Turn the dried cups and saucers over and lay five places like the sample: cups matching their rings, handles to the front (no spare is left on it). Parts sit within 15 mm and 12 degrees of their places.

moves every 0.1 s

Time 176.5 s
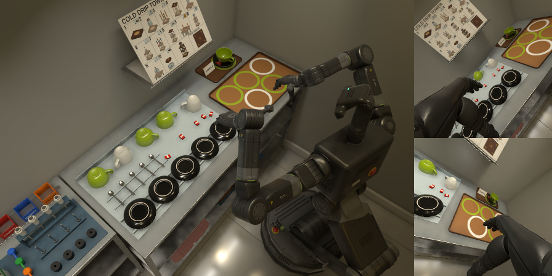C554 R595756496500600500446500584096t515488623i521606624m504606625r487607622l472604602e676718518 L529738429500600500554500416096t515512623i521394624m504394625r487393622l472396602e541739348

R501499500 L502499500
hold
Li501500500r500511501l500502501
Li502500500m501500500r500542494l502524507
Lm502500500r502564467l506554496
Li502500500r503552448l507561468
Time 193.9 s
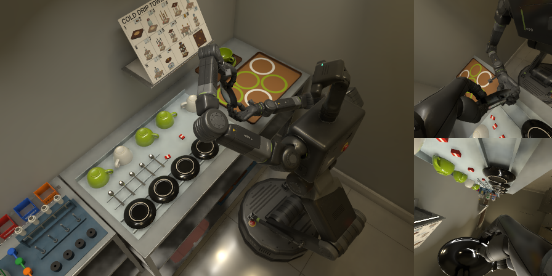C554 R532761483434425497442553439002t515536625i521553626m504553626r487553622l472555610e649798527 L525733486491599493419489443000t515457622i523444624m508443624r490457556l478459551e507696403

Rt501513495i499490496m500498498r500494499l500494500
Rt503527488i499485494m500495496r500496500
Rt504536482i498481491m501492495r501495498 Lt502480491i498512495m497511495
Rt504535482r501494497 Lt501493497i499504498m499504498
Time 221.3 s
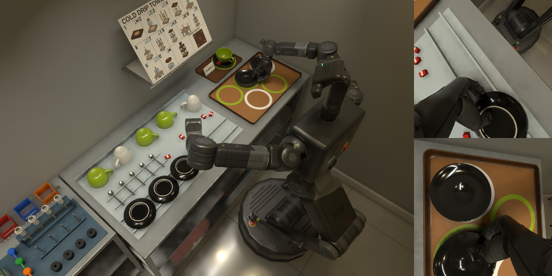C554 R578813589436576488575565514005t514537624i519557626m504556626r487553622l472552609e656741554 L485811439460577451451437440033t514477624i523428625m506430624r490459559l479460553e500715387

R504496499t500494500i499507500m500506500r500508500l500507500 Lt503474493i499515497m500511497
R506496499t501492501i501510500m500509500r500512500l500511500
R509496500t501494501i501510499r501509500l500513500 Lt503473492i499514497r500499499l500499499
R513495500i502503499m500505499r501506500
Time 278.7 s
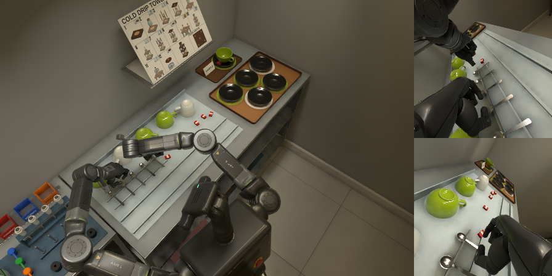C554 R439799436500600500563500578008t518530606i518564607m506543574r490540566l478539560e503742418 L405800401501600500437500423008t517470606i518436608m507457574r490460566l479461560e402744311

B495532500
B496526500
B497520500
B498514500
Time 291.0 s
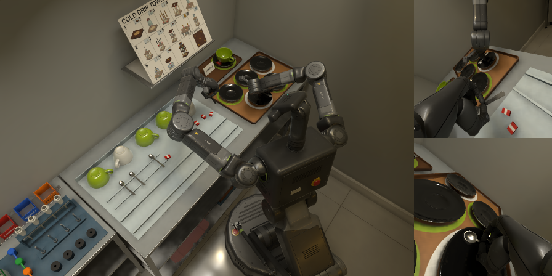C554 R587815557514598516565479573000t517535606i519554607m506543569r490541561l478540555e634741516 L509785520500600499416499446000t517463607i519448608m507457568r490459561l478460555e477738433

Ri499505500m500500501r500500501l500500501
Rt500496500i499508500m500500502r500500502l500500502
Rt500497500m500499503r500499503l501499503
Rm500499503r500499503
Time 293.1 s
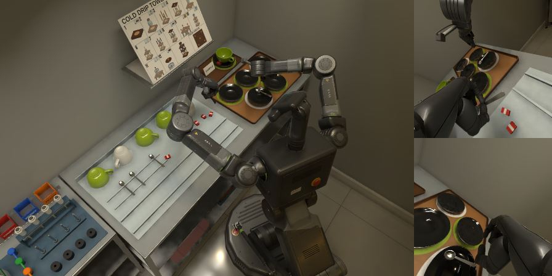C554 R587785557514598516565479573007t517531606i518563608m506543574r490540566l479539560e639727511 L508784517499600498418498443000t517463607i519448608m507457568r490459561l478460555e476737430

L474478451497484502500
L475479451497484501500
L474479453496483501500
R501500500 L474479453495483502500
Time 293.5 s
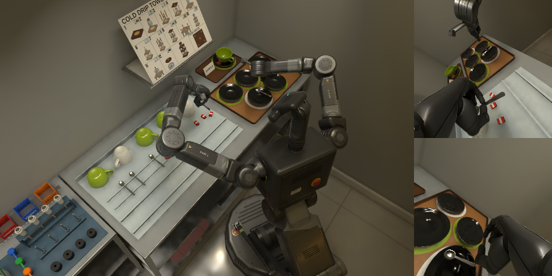C554 R587785557514598516565478573007t517531606i518563608m506543574r490540566l479539560e639727511 L497776497498600494434494425000t517463607i519448608m507457568r490459561l478460555e469732407

L475479453496484502500
L475480453496484502500
L475479453496484502500
L475479454496484502500
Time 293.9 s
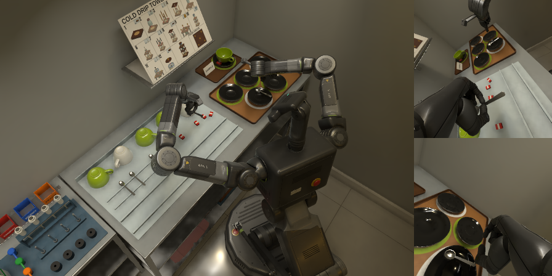C554 R587785557515598516565478573007t517531606i518563608m506543574r490540566l479539560e638727511 L486768476498599488454489412000t517463607i519448608m507457568r490459561l478460555e467733387

L475479454496484502500
L474479453495484502500
L474478452495484502500
L474478453495483503500
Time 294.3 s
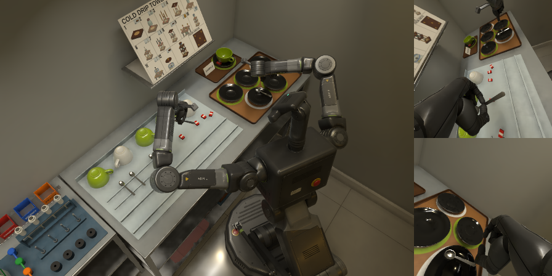C554 R587785557515598516565478573007t517531606i518563608m506543574r490540566l479539560e638727511 L475759456500599483476483404000t517463607i519448608m507457568r490459561l478460555e467739372

L475479453496484503500
L475479453496484502500
L475479454495484502500
L476479456495485502500
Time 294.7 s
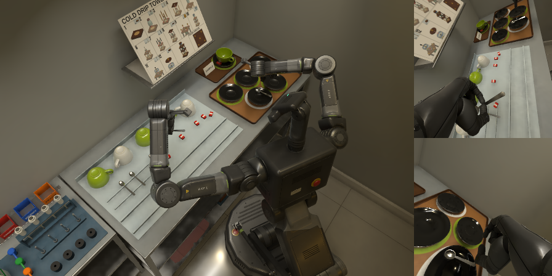C554 R587785557515598516565478573007t517531606i518563608m506543574r490540566l479539560e638727511 L465752437502598478500478402000t517463607i519448608m507457568r490459561l478460555e467746364

L482484465496488502500
L489489476498492502500
L493491482498494501500
L494492483498495501500e503498494
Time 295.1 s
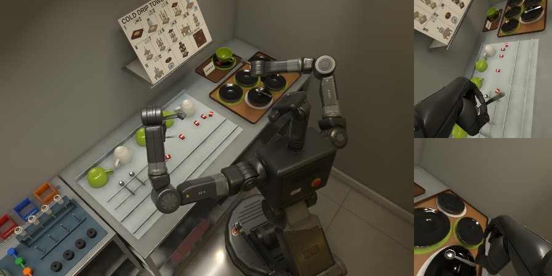C554 R587785557515598516565478573007t517531606i518563608m506543574r490540566l479539560e638727511 L459747425504597476514475404000t517463607i519448608m507457568r490459561l478460555e467749361

L495493482498494501500e506495488
L496494481499494501500e508495484
L499497483500495501500e507499485
L504501487501496501500e504504489
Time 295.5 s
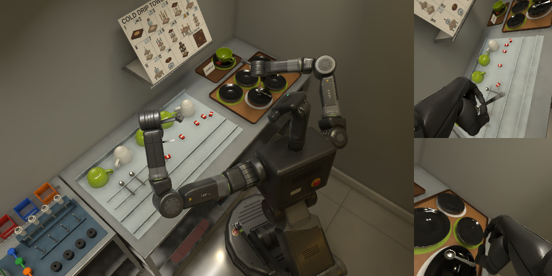C554 R587785557514598516565478573007t517531606i518563608m506543574r490540566l479539560e639727511 L457745417505597475522474406000t517463607i519448608m507457568r490459561l478460555e470748356

L510505495502498501500e501510493
L514508501503500501500e498515498
L516510505503502500500e496516503
L515508506502502500500e496514504
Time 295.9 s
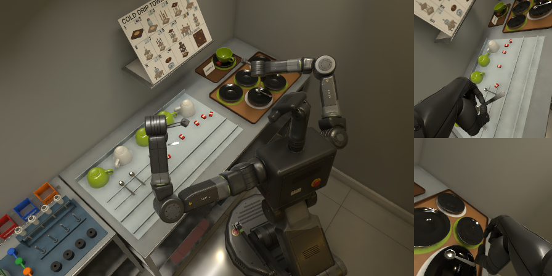C554 R587785557515598516565478573007t517531606i518563608m506543574r490540566l479539560e638727511 L461749417504598478523478405000t517463607i519448608m507457568r490459561l478460555e470754354

L513507507502502500500e495513507
L512507506502502500500e494514507
L514509508502503500500e498508500
L524515516504506500500e508495484
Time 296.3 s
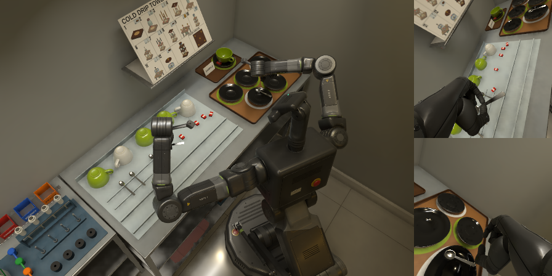C554 R587785557515598516565478573007t517531606i518563608m506543574r490540566l479539560e638727511 L466753421504598481520480404000t517463607i519448608m507457568r490459561l478460555e468758356

L533522524506509499500
L538525529506510499500
L538525532506510499500
L537525536506510499500
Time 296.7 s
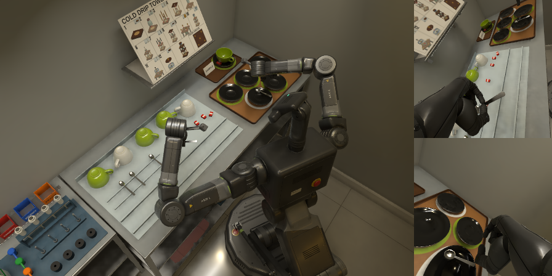C554 R587785556514598516565478573007t517531606i518563608m506543574r490540566l479539560e638727511 L480763433502599488507488401000t517463607i519448608m507457568r490459561l478460555e470757352

L535523537506510499500
L534521538506509498500
L532519539506509498500
L531517541506508499500
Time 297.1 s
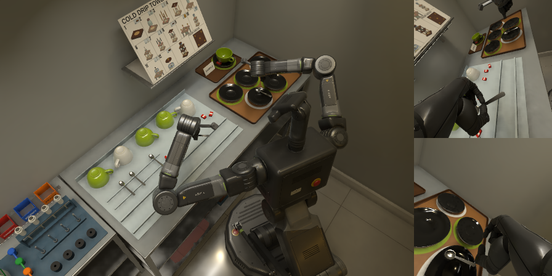C554 R587785557515598516565478573007t517531606i518563608m506543574r490540566l479539560e638727511 L494773450503600496493496400000t517463607i519448608m507457568r490459561l478460555e463766368

L530516543505508499500
L528514545504508499500
L527513547504507499500
L525510548504506499500
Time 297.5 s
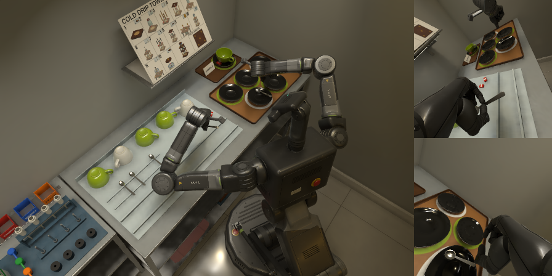C554 R587785557515598516565478573007t517531606i518563608m506543574r490540566l479539560e638727511 L505780469504600501481502402000t517463607i519448608m507457568r490459561l478460555e461777393

L524509549504506499500e509513550
L522508550504506499500
L521508551504506499500
L521508552503506499500
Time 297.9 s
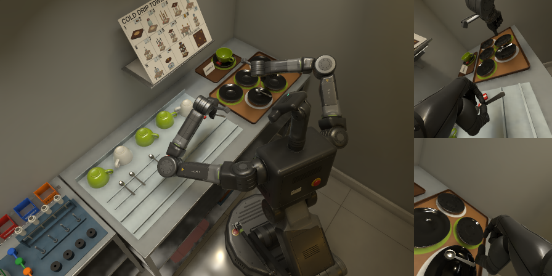C554 R587785557515598516565478573007t517531606i518563608m506543574r490540566l479539560e638727511 L514784491506600505472507404000t517463607i519448608m507457568r490459561l478460555e466782415

L521508552503506499500
L522509552504506499500
L521508552504506499500
L520508552504506499500
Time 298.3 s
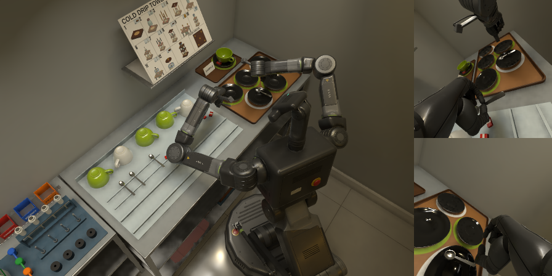C554 R587785557515598516565478573007t517531606i518563608m506543574r490540566l479539560e638727511 L523788513508599508464511407000t517463607i519448608m507457568r490459561l478460555e475785432

L520508552504506499500
L520508552504506499500
L520508552503505499500
L520508552503505498500
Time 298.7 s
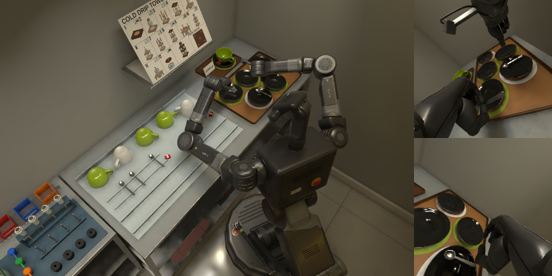C554 R587785557514598516565478573007t517531606i518563608m506543574r490540566l479539560e638727511 L531792536510599511456515411000t517463607i519448608m507457568r490459561l478460555e487785448

L520508552504506498500
L519508552504506499500
L518507550504505499500
L514506538503504499500
